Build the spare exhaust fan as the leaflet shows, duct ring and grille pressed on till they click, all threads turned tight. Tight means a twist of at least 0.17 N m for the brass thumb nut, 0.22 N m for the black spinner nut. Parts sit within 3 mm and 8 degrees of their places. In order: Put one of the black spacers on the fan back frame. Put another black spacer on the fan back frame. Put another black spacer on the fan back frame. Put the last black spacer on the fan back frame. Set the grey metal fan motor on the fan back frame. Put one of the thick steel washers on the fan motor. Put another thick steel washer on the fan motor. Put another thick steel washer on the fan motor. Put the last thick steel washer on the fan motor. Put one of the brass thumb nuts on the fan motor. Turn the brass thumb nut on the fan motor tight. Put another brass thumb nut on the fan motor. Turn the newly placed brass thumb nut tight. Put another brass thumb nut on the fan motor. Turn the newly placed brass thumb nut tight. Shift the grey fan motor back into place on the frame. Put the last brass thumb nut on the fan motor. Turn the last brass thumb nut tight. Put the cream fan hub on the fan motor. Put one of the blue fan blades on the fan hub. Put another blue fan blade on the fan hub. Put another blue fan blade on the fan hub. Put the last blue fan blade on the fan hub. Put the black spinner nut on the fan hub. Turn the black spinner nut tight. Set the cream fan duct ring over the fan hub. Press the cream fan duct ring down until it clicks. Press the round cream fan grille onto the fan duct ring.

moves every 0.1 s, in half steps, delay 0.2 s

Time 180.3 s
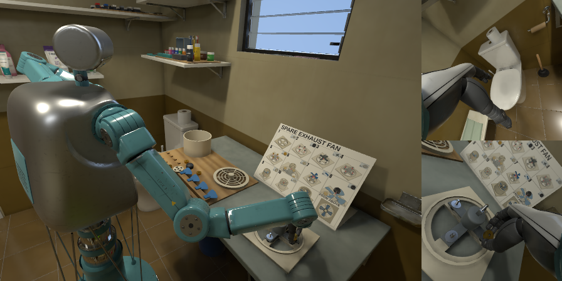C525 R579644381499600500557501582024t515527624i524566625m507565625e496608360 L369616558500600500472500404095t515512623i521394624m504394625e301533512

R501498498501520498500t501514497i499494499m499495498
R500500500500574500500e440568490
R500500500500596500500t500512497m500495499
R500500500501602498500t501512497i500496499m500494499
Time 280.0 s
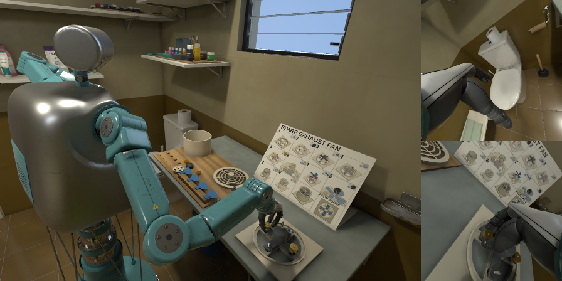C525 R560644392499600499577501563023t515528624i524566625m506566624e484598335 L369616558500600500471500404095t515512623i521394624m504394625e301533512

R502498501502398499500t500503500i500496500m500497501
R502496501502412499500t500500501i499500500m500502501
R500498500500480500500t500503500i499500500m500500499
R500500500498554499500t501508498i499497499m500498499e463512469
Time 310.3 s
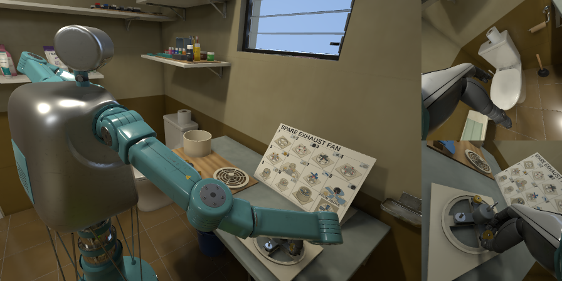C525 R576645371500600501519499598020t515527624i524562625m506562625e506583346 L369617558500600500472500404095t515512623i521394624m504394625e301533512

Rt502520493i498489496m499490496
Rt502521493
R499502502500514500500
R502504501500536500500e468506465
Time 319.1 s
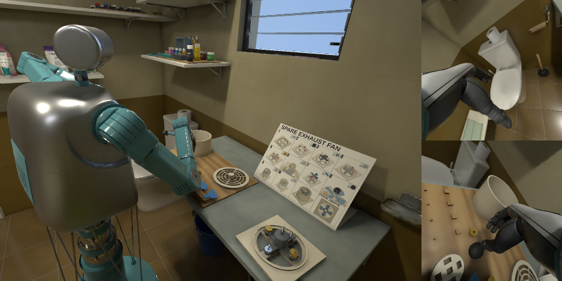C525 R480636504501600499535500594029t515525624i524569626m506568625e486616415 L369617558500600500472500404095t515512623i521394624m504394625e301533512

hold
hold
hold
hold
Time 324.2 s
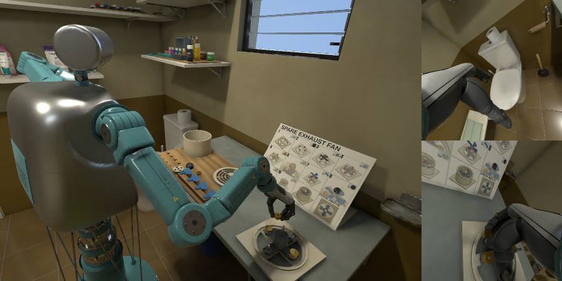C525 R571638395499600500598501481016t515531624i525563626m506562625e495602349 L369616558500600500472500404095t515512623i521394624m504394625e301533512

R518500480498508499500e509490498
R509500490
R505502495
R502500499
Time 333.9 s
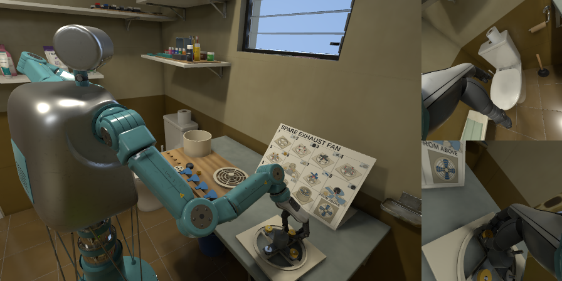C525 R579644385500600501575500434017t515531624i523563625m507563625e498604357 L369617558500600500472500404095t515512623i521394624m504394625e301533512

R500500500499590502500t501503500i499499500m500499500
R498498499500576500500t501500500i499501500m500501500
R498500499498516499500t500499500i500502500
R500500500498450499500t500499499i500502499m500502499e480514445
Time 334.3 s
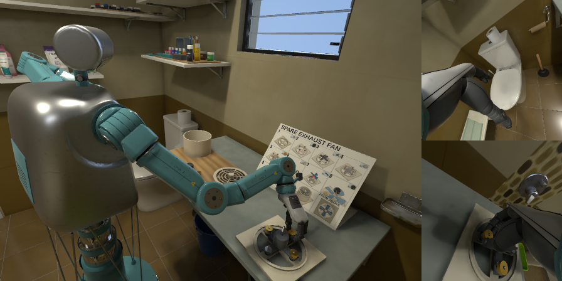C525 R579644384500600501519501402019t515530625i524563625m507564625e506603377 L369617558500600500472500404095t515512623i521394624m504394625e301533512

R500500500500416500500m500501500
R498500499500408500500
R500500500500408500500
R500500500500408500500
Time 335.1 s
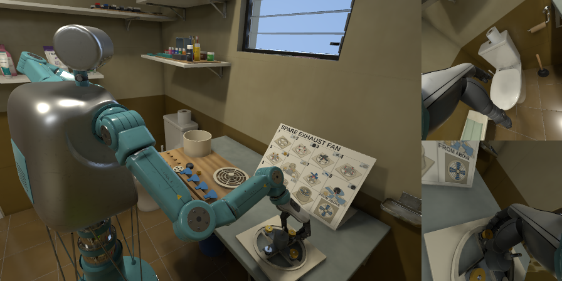C525 R578644384500600499592500461022t515528624i523565624m507566625e497602353 L369616558500600500472500404095t515512623i521394624m504394625e301533512

R499498502502480499500t500502500i500501500m499500500
R499498502500546500500t501507499i500499499m500498499
R499498502500582500500t501512497i499496498m500496498
R499500502500590500500t501511497m500495498
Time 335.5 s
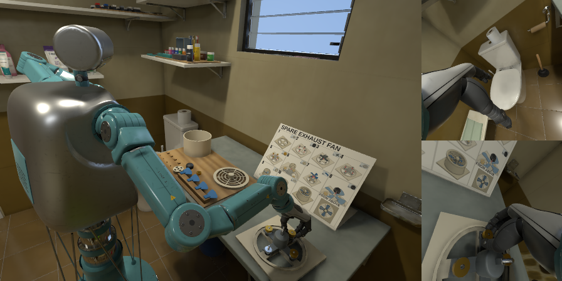C525 R579644384500600500600500493022t515528624i524565625m506564625e494597343 L369616558500600500472500404095t515512623i521394624m504394625e301533512

R500500500501592498500t502511497i499495499m499495498
R502498501500592500500
R500498500498590499500
R500498500498590499500t501508498i500497499m500497499
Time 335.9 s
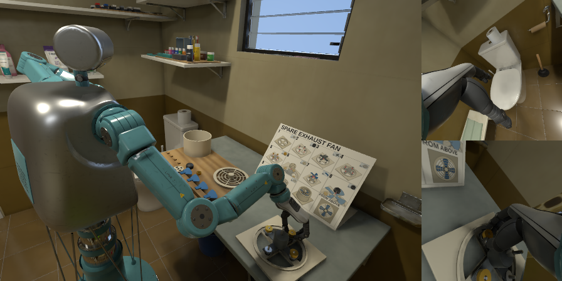C525 R578644384500600501575500434017t515531623i523564625m506562624e499603356 L369616558500600500472500404095t515512623i521394624m504394625e301533512

R500498500498590499500t500503500i500499500m500499500
R500498500500578500500t500499500i500501500m500501500
R500500500500516500500i500502500m500502500
R500500500500450500500e480512445
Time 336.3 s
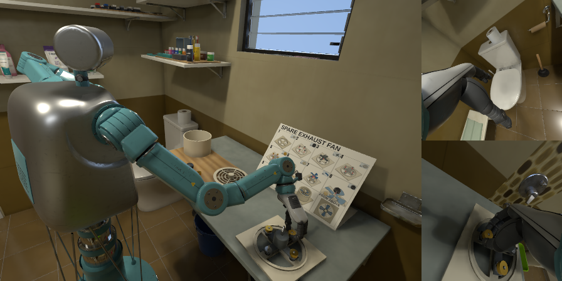C525 R579644384500600500520500402018t514530624i523564625m506562624e506603376 L369616558500600500472500404095t515512623i521394624m504394625e301533512

R501500498498416499500
R500500500500410500500i500499500
R499502502500408500500
R500500500500408500500
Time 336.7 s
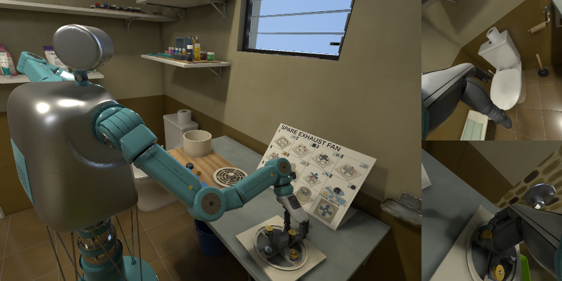C525 R579644384501600500550499413021t515528624i523565625m506564624e504604371 L369616558500600500472500404095t515512623i521394624m504394625e301533512

R500500500500408500500
R500498500502408501500t500499501i500499501m501499501
R499498502502406501500t500502500i500501500m501501500e476460427
R499498502500418500500t501507499i500498500m500499500
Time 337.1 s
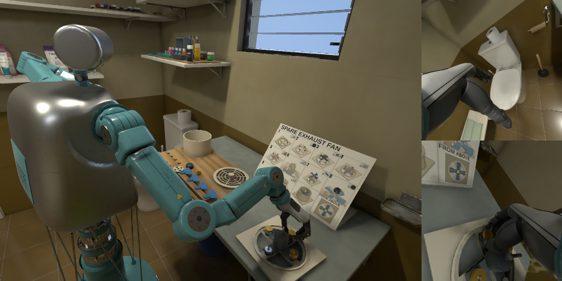C525 R579644384500600499592499462021t515529624i524565625m506564624e497602352 L369616558500600500472500404095t515512623i521394624m504394625e301533512

R499498502501482498500t501512497i499496498m500496498
R502498501502548499500i499495499m500495498
R502500501502582501500t500512497i499494499m500494498
R500498500500590500500i500495499
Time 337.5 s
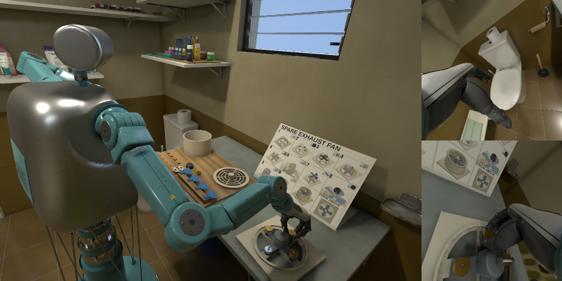C525 R578644384500600500600500492018t516531624i523564625m506564625e494596343 L369616558500600500472500404095t515512623i521394624m504394625e301533512

R500498500500592500500
R500500500500590500500m499494498
R500500500498590499500
R500498500498590501500t501509497i499497499m500495498
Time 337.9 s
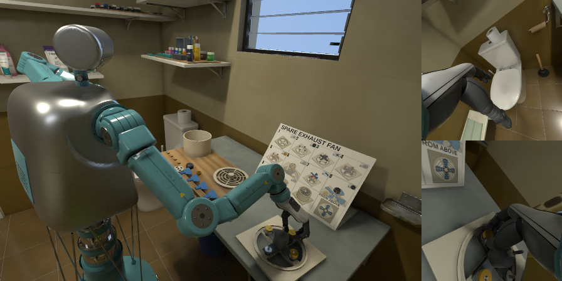C525 R579644384500600501575500434017t515531624i524562625m507563625e499603356 L369616558500600500472500404095t515512623i521394624m504394625e301533512

R500498500499590502500t500503500i500499500m500499500
R498500499500582500500t500499500i500501500m500501500
R498498501498552499500t500499500i500502500m500502500
R498500501t500499500i500502500m500502500
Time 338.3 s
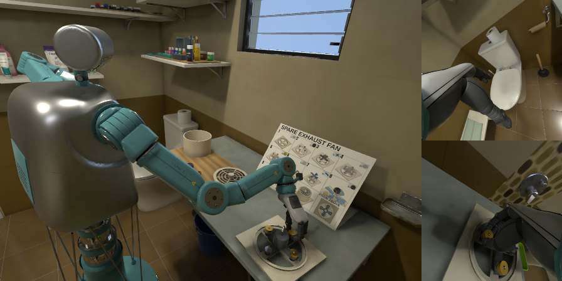C525 R579644384500600501519501402019t515530625i524563625m506564625e506603376 L369616558500600500472500404095t515512623i521394624m504394625e301533512

Rt500498500i500502500m500502500
hold
R500500500500500500500
R502500499500480500500e493508473
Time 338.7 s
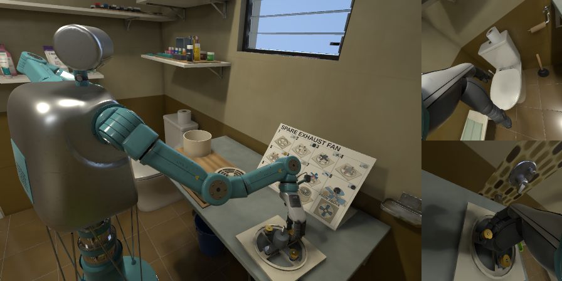C525 R578644384500600500503500400023t514528625i524566625m506566625e509600383 L369616558500600500472500404095t515512623i521394624m504394625e301533512

R502500499500446500500
R501500496500420500500
R501500498500410500500
R500500500500410500500
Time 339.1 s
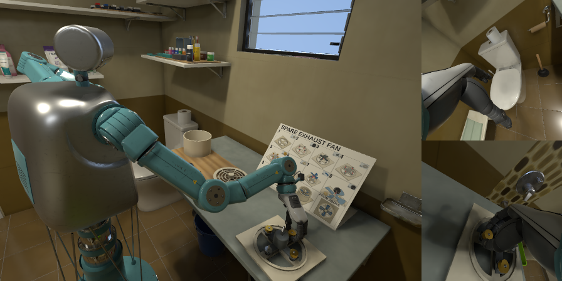C525 R579644384500600499528499404024t514527624i524566625m506567625e507602378 L369617558500600500472500404095t515512623i521394624m504394625e301533512

R500500500502410501500e466486404
R500500500502410501500i500501500
R500498500502410501500
R500500500502410501500t501504500i500496500m500496500
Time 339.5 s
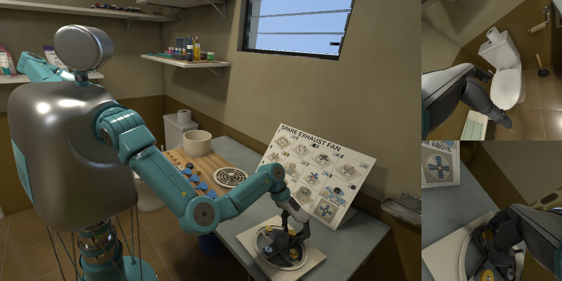C525 R579644384500600499581499441025t514527625i524566625m506567625e500603358 L369616558500600500471500404095t515512623i521394624m504394625e301533512

R502498501502410501500t501505499i499498500m500499500
R502498499502450499500t500502500m500499500
R502498499502518499500t500502500i499499500
R502500501500570500500t500506498i500496499m500497499
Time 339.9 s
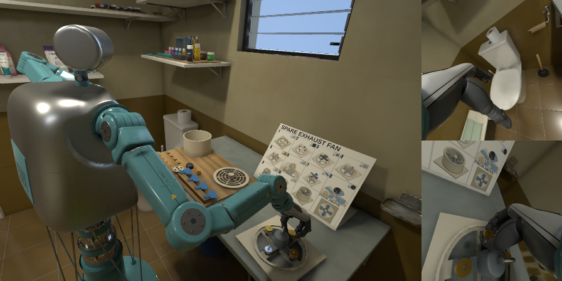C525 R578644384500600499600500500020t515530624i524565625m506565625e494596343 L369616558500600500472500404095t515512623i521394624m504394625e301533512

R502500501500590500500t501507498
R500500500500592500500t502508498m500497499
R500500500500592500500t503509498i499497499m500497499
R502500501498592499500t503510497i499496499
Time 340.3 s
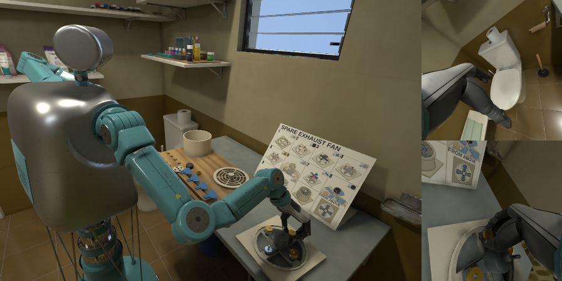C525 R578644384500600501589500455018t514531624i524564625m506563624e497600349 L369616558500600500472500404095t515512623i521394624m504394625e301533512

R502498499498592499500t503511497i499495499m500497499e540500591
R501498498498592499500t501506499i500498500m500499500
R501498498498592499500t500499500i501500500m500501500
R500498500498552499500t500499500i500501500
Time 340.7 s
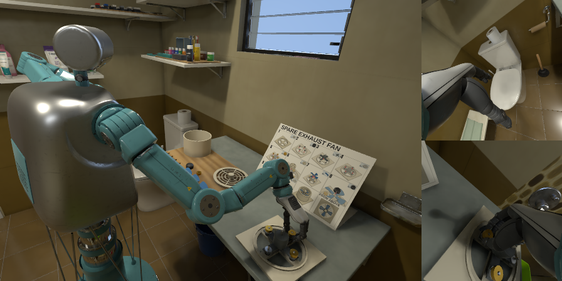C525 R578644384500600501543501410017t514531624i524563625m506563624e504604368 L369617558500600500472500404095t515512623i521394624m504394625e301533512

R500500500498482499500t501499500i500502500m500502500
R501502498500430500500t501499500i500502500m500502500
R501500498500412500500
R500500500500408500500i500501500e465498399
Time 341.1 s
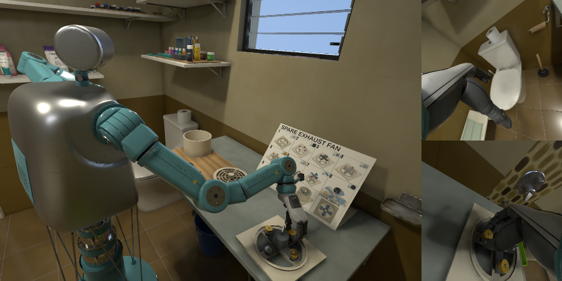C525 R579644384501600500528500404021t514529624i524565625m506564624e507602377 L369617558500600500472500404095t515512623i521394624m504394625e301533512

R500500500500408500500
R500500500500408500500
R500498500502410501500m500499500
R500498500502410501500t501500500i500496500m500497501
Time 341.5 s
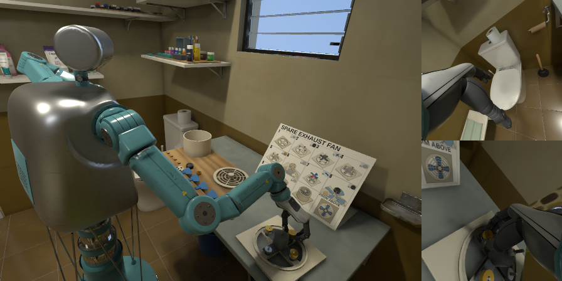C525 R579644384500600499581499441023t514528624i524566625m506566625e500603358 L369617558500600500472500404095t515512623i521394624m504394625e301533512

R500498500502408501500t501504499i499498499m500499500
R500498500500448500500t501509498i499496499m500498499
R500500500501518498500t501514497i499495499m500496498
R502500501500568500500
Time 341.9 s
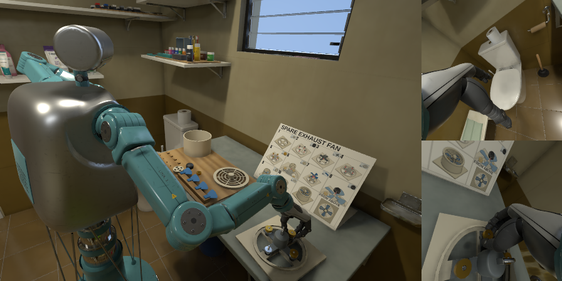C525 R579644384500600500600500500020t515529624i524564625m506564625e495596343 L369616558500600500472500404095t515512623i521394624m504394625e301533512

R502500501502588501500m500495498
R502500499500592500500i499494498
R501500498498592499500i499495498
R501500498498592499500t503512497
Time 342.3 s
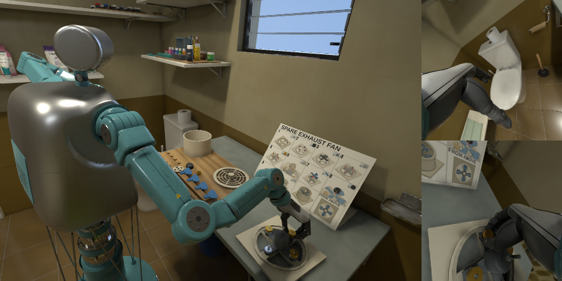C525 R579644384500600501589500455017t514531624i524563625m507564624e497600349 L369616558500600500472500404095t515512623i521394624m504394625e301533512

R501500498500592500500
R501500498500590500500t501506498i500498499m500498499e540488591
R500500500498590499500t499500500i500500501m500501500
R498498499498550499500t500499500i500501500
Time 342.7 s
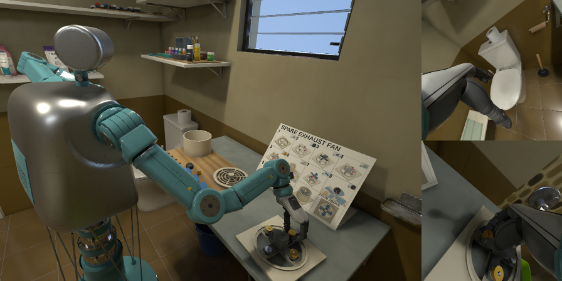C525 R579644384500600501542501409017t515530624i524562625m507563624e504604368 L369617558500600500472500404095t515512623i521394624m504394625e301533512

R498500499498480499500t500499500i500502500m500502500
R501502498500428500500i500502500m500502500
R500500500500410500500t500499500i500502500
R500500500500408500500i500501500m500499500
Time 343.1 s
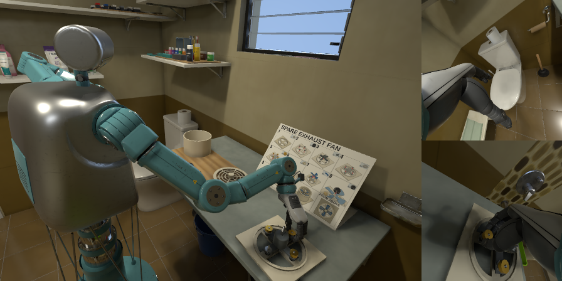C525 R579644384501600500528500404022t514528624i524564625m507565624e507602377 L370617558500600500471500404095t515512623i521394624m504394625e301533512

R500500500500408500500m500499500e466484402
R499500502500408500500
R499498502502406501500
R499498502502406501500t501501500i500497501m500497501
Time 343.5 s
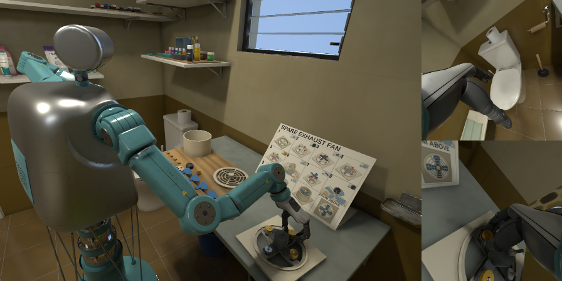C525 R579644384501600499580499440023t514527624i524565625m507565624e500602357 L369616558500600500472500404095t515512623i521394624m504394625e301533512

R499498502502408501500t501505499i499500500m499500500
Rt502510498i499497499m499498499
R499498502501516498500t502514496i499495498m499496498
R501498502500568500500t501512497
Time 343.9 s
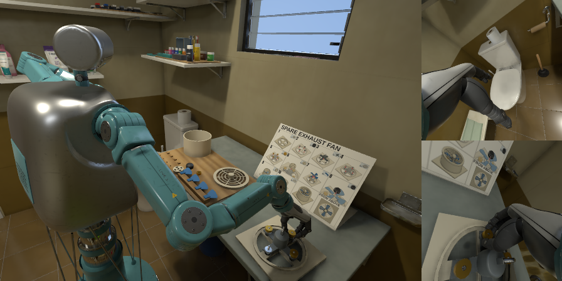C525 R579644384500600500600500499020t515530624i524565625m506564625e495595342 L369616558500600500472500404095t515512623i521394624m504394625e301533512

R501498502500588500500t501509498
R502498501501592498500t502510497i499494498
R502498501501592498500t503511497
R502498501500592500500t503512497i499494499
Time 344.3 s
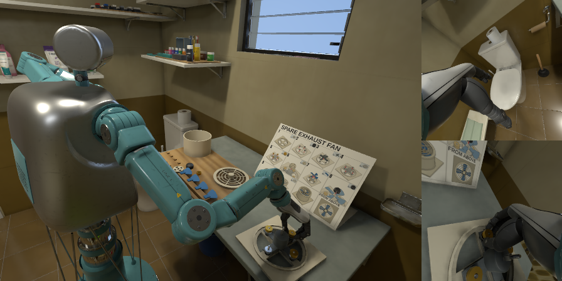C525 R578644384500600500589500455017t514532624i524564625m506562624e497599349 L369616558500600500472500404095t515512623i521394624m504394625e301533512

R502498501498590499500m500497499
R502498501498590499500t502506499i500497500m500499500
R501498498498590499500t501500500i500500499m500501500
R500498500498572499500t500499500i500501500
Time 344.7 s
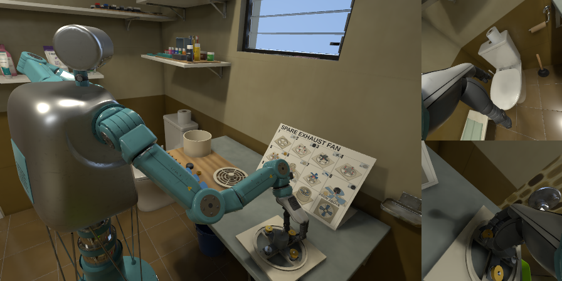C525 R578644384500600500543500410016t513531624i524563625m506562624e504603367 L369616558500600500472500404095t515512623i521394624m504394625e301533512

R500498500498536499500t501499500i500503500m500502500
R500500500i500502500
hold
Rt501501499i500499500
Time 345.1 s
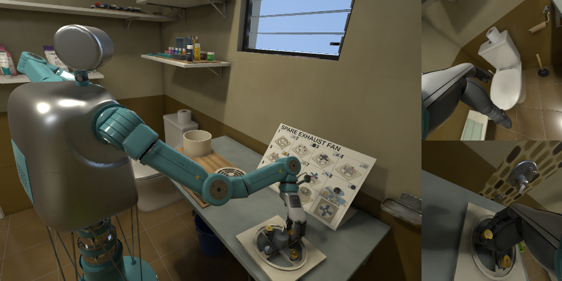C525 R578644384500600500503499400021t513528624i524565625m506564624e510600382 L369617558500600500472500404095t515512623i521394624m504394625e301533512

R500500500500494500500i500499500
R500500500500464500500e487512457
R502500499502432501500
R501502498500414500500t501501500
